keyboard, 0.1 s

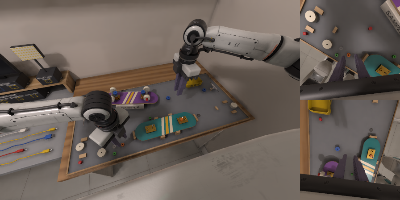R 139 394 370, 0 100 -1, 28 -1 -96, 23. L -127 478 156, 0 100 1, 52 -1 85, 31. Base. Camera 1348, 0 79 62, 100 0 0

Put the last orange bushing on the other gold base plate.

R> f3 w2 L> f3
